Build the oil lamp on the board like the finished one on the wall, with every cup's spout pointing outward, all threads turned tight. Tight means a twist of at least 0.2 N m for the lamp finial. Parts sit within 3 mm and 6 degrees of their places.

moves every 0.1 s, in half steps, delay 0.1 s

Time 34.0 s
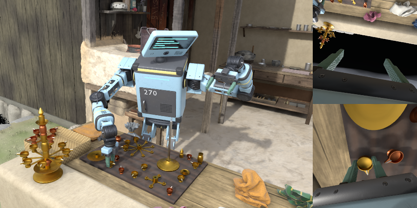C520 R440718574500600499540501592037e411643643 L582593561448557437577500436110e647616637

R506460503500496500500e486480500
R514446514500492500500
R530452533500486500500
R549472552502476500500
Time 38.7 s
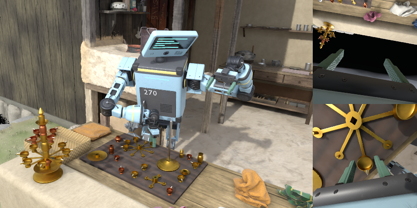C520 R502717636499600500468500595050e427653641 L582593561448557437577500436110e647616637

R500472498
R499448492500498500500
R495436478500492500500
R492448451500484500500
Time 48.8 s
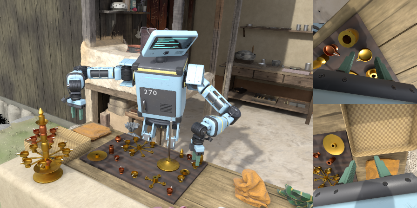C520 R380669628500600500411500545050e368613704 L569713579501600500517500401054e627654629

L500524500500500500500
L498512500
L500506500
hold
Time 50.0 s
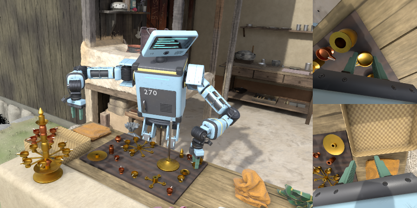C520 R380669628500600500411500545050e368613704 L569718579500600500516500401038e626656630

L471464526500514500500
L451454542500524500500
L434452556500532500500
L427456563500536500500
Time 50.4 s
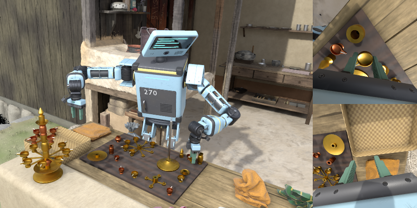C520 R380669628500600500411500545050e368613704 L563711584500600500506500400038e626655629

L425460566502538500500
L426464568502538500500
L424476570500538500500e452518472
L422488570500538500500e447510462
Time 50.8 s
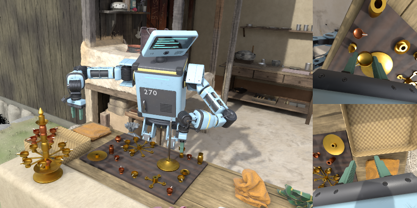C520 R380669628500600500411500545050e368613704 L547702599501600500477500403038e618658624

L420496570500538500500e440500455
L418498571502538502500e431490450
L418500573502536502500e422492453
L420500572502536500500e412492456
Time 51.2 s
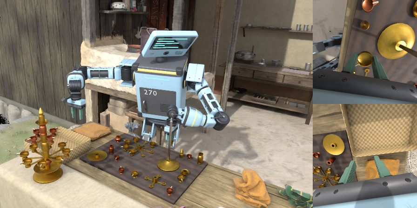C520 R380669628500600500411500545050e368614704 L529700615501600500450500413038e604659615

L420500572500538500500e402488458
Re500492500 L420500570500538500500e395490469
L420500572502538500500e390488475
L420498572502538502500e389486483
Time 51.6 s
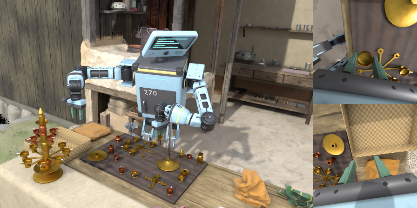C520 R380669628500600500411500545050e368613704 L512701631501600499428501431038e583657607

L424504568500536502500e393496501
L431512561500536500500
L451538544500534500500
L473558524500530502500
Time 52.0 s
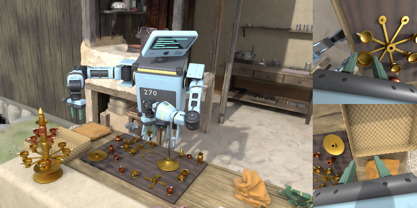C520 R380669628500600500411500545050e368613704 L495702646502600499411501454038e559655606

L489550509500520502500
L498530502500510500500
L500514500
hold
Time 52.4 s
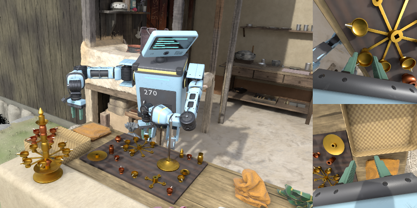C520 R380669628500600500411500545050e368613704 L491712649501600499405501469038e556658609

hold
hold
L502502500500500502500
L500506498
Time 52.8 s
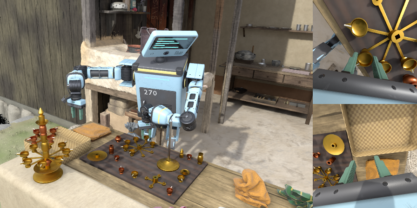C520 R380669628500600500411500545050e368613704 L491713649501600499405501470038e556659609

L500510498
L500510500
L500510500
L500510500500498500500
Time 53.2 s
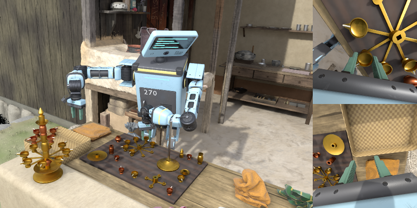C520 R380669628500600500411500545050e368613704 L491715649501600499405500470038e557659610

L500510500
L500510500
L500506498
hold
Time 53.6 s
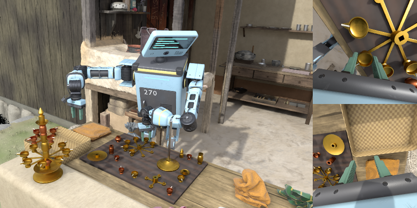C520 R380669628500600500411500545050e368613704 L491717649501600499405500469038e557660610

L500500500
hold
L500500500500500500512
hold
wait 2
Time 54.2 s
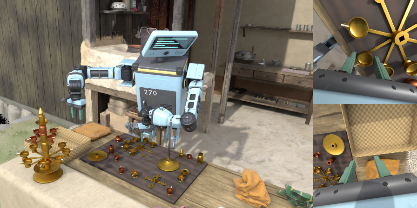C520 R380669628500600500411500545050e368613704 L491717649501600500405500469050e557660610

hold
L502494500
L502482500
L515462492
L534442484
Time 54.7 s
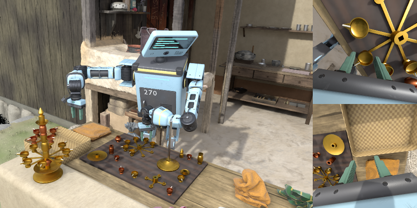C520 R380669628500600500411500545050e368613704 L492716649501600500405500469050e557660610

L556432477
L573434469500500500504
L580438464
L580440462
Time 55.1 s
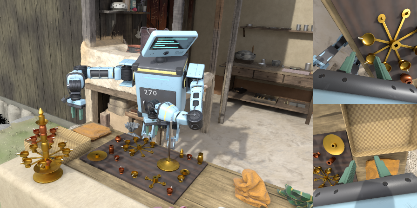C520 R380669628500600500411500545050e368613704 L503702644500600499405500469054e568653604

L579450454500504500500
L578468442500506500500
L576484432500508498500
L575496424500508498500
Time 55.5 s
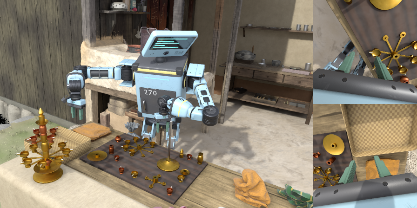C520 R380669628500600500411500545050e368613704 L520691633500600499404499471054e590643601

L575500420500510500500
L575500418500510500500
L573500419500510500500
L573500419500510500500
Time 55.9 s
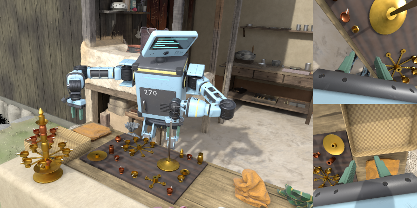C520 R380669628500600500411500545050e368613704 L537690616500600500402500478054e613634607

L568500417500510498500
L560500412500510498500
L545500406500510500500
L530500398498510500500
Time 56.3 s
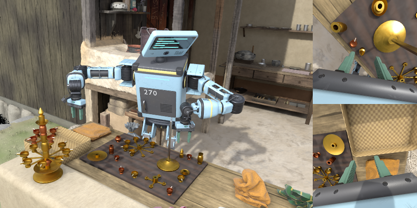C520 R380669628500600500411500545050e368613704 L552690597500600500401500485054e626628614

L519500393498510500500e484490482
L513502394500510500500e473492475
L504512399500508500500e462502470
L489526407498506500500
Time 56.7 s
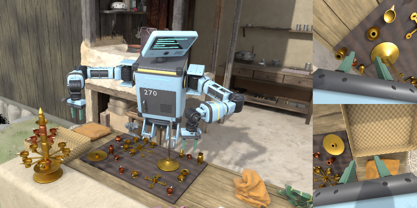C520 R380669628500600500411500545050e368613704 L557690574500600501400500493054e623626611

L472546417
L456556423
L451564429
L456566439
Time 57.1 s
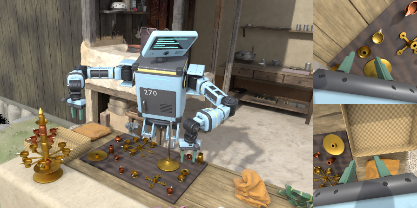C520 R380669628500600500411500545050e368613704 L552698555500600500400500495054e610630603

L469554458
L483538480
R500500502 L493522495
hold
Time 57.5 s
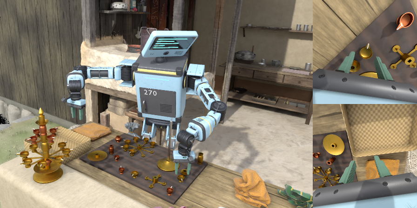C520 R380669628500600500411500545050e368613704 L545710545500600500400500495054e596636600

hold
hold
L500508500
L498514498500498498500
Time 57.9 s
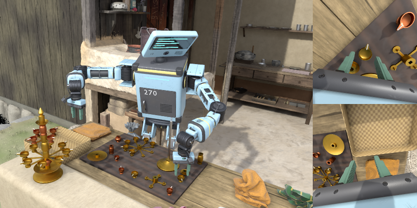C520 R380669628500600500411500545050e368613704 L545711545500600500400500495054e595637600

L498526498
L498534500500498500500
L498528500500498500500
L500512500
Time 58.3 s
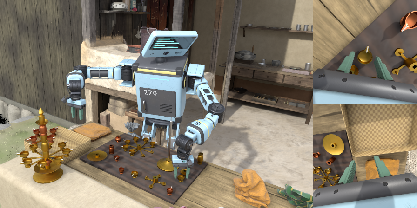C520 R380669628500600500411500545050e368613704 L544716545501600500400501494054e593639600

L500504500
hold
hold
L500500500500500500460
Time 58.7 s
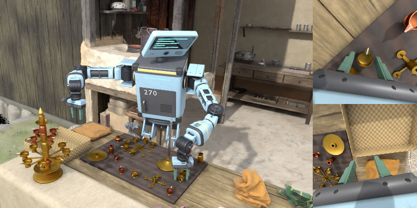C520 R380669628500600500411500545050e368613704 L544718545501600500400501494054e592640600

L500500500500500500460
L500500500500500500460
L500500500500500500462
hold
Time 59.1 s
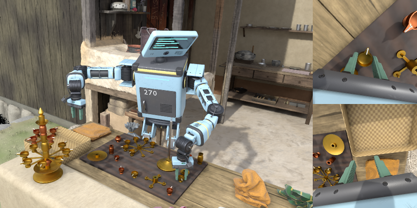C520 R380669628500600500411500545050e368613704 L544718545501600500400501494037e592640600

L500494502
L505484505500498500500e514486498
L515466522500492500500e539476503
L527454541500486500500
L539448558500480500500
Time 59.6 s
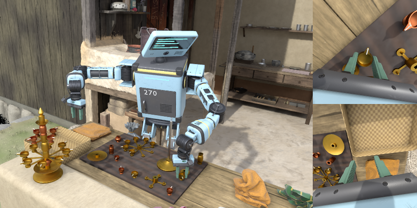C520 R380669628500600500411500545050e368613704 L546714547501600500400501491037e597638600

L545450571500476500500
L542454579502474500500
L531464585502474500500
L513478591502474500500
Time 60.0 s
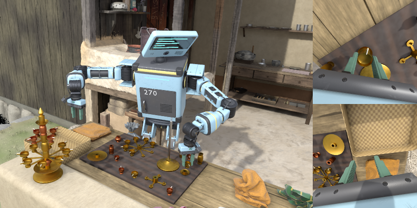C520 R380669628500600500411500545050e368613704 L555703562501600499403500474037e615632607

L498490597502474500500
L488496602502474500500e527496521
L482498601500474500500
L471500594500474500500
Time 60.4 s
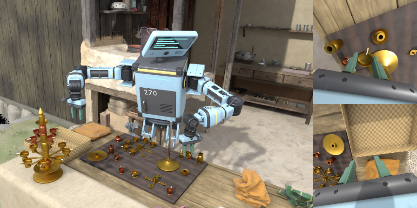C520 R380669628500600500411500545050e368613704 L555700583501600499411501455037e624631613

L459502590502474500500
L441500580502474500500
L428500569500474500500
L421500564500474500500
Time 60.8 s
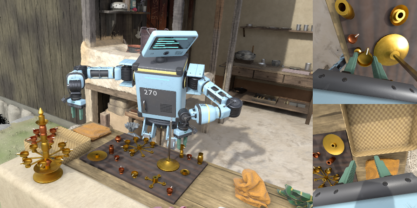C520 R380669628500600500411500545050e368613704 L547700602501600499421500439037e621635612

L419502560502474500500
L415510547502474502500e414538470
L409518533500474502500e406538475
L407528515500474500500
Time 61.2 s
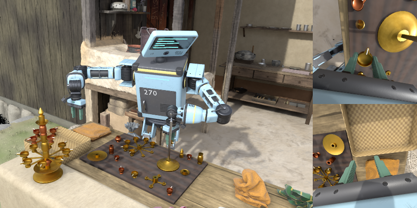C520 R380669628500600500411500545050e368613704 L529702615501600500435501424037e604644606

L406534504500474500500
L415536498500476500500
L429534499498482502500
L456526499498488502500
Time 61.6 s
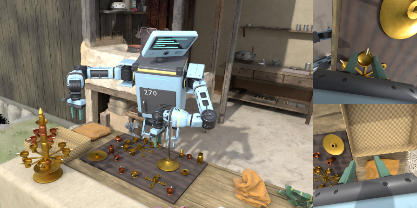C520 R380669628500600500411500545050e368613704 L509709617502600500451501413037e583653604

L480516498
L494506499
L500502500500500500500
hold
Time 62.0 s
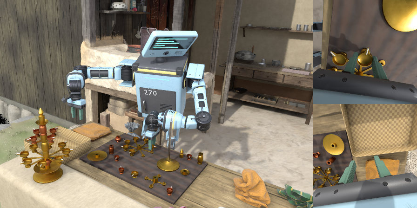C520 R380669628500600500411500545050e368613704 L502713617501600500455500411037e578656605

hold
L500500500
L500504500
L500508500
L500510500500498500500
L500510500
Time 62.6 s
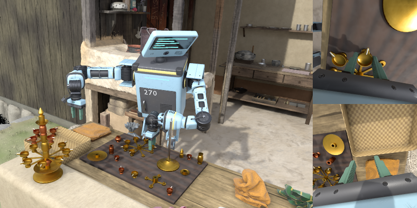C520 R380669628500600500411500545050e368613704 L502714617501600500455500410037e578656605

L500510500
L500510500
L500510500
L500508500
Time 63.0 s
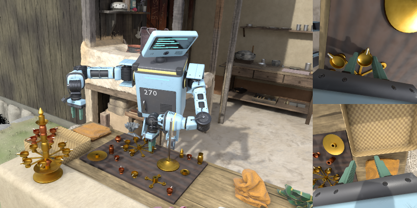C520 R380669628500600500411500545050e368613704 L502716617501600500456500410037e578657606

L500504500
hold
hold
L500502500500500500513
hold
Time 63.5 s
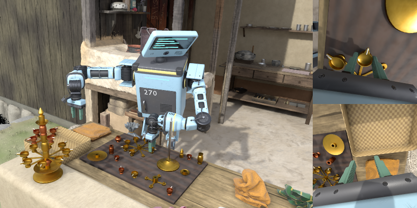C520 R380669628500600500411500545050e368613704 L502717617501600500456500410037e578657606

L500500500
hold
L500494498
L502488500
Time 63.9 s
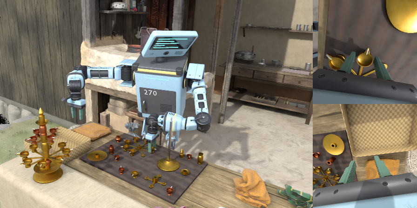C520 R380669628500600500411500545050e368613704 L502717617501600500456500410050e578657606

L510472499
L526452495
L547442490
L569442485
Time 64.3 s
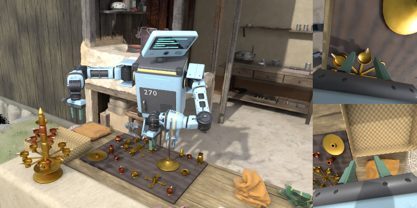C520 R380669628500600500411500545050e368613704 L505711617501600499456500410050e581655605

L582452482500498500494e584458498
L590468481500492500500
L596482480502488500500
L600494480502484498500
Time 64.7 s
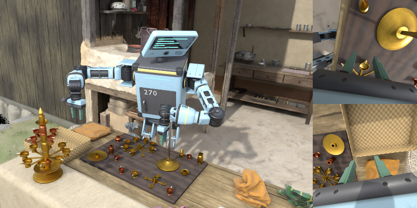C520 R380669628500600500411500545050e368613704 L522700613500600499459499409044e599646605

L602500479500482498500
L600502480500482500500
L592504479500484500500
L576512483500488500500
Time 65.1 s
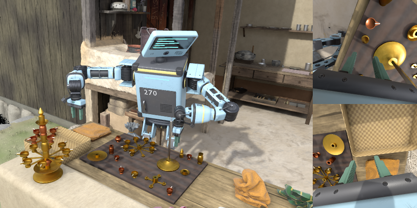C520 R380669628500600500411500545050e368613704 L545699608500600500471500404044e621640614

L551518490500490500500
L526516495
L508510497
L502504498
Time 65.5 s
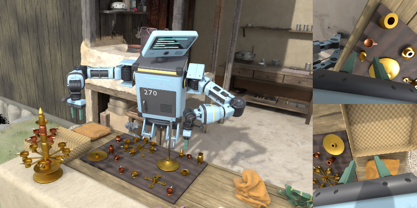C520 R380669628500600500411500545050e368613704 L557702605500600500478500402044e631636621

L500502500
hold
hold
L496492500
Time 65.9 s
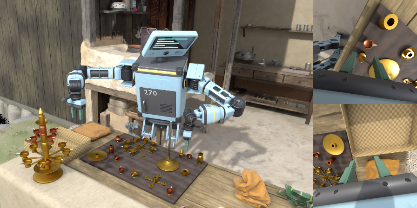C520 R380669628500600500411500545050e368613704 L557703605500600500478500402044e631636622

L492486503
L479490507
L467498512
L471506510500498498500
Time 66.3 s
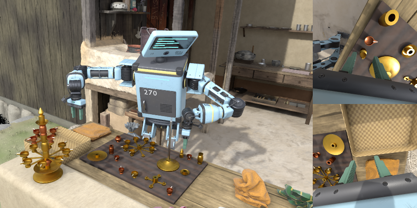C520 R380669628500600500411500545050e368613704 L554701606500600500478500402044e629637620

L485512506
L494510503500500500500
hold
hold
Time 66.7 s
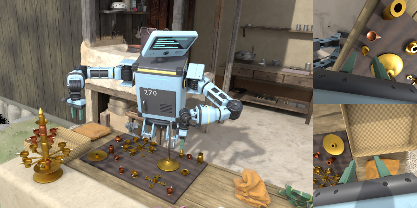C520 R380669628500600500411500545050e368613704 L550703608501600500478500402044e626640618

hold
L500508500
L500518500e500500500
L500540500e498508502
L500558500e495520505
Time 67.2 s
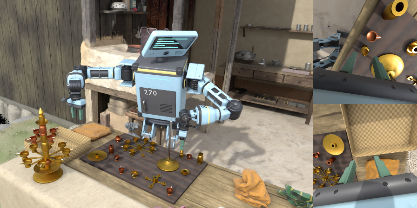C520 R380669628500600500411500545050e368613704 L551705608501600500478500402044e625640618

L502566502
L500560500
L500540500
L500520500
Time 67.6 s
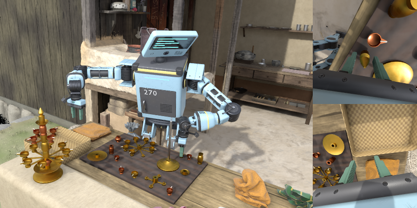C520 R380669628500600500411500545050e368613704 L551718608501600500478500402044e624645619

hold
hold
L500500500500500500460
L500500500500500500460
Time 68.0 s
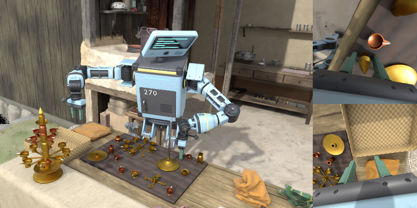C520 R380669628500600500411500545050e368613704 L551721608501600500478500402044e623646619

L500500500500500500460
hold
L500498500
L500492496
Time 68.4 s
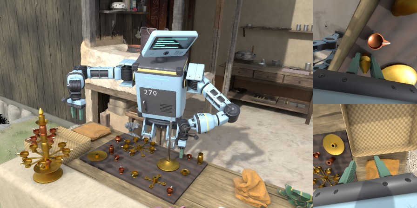C520 R380669628500600500411500545050e368613704 L551721608501600499478500402026e623646619

L501482488
L498470464
L494462436
L493466412
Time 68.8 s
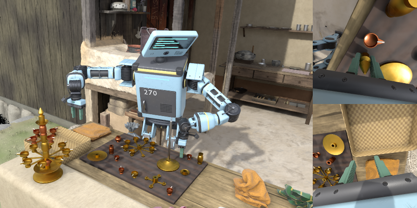C520 R380669628500600500411500545050e368613704 L551717604501600499478500402026e623644618

L492476398
L491488392
L491494390e460492467
L491498390e453492465
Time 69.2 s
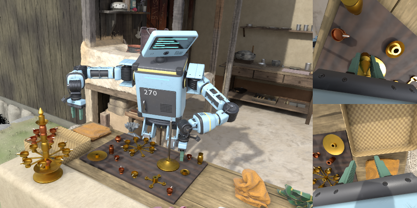C520 R380669628500600500411500545050e368613704 L549712583501600500478500402026e617642612

L491500390e448496468
L493504392498500500500e440500469
L493510394e432502470
L492520402e426506473
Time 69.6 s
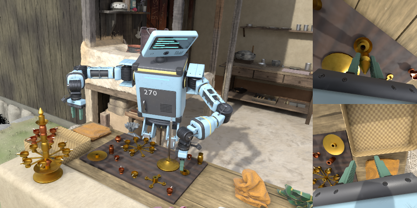C520 R380669628500600500411500545050e368613704 L546712558501600500478500402026e605641605

L492528416e423508477
L495524446e444506485
L499514472
hold
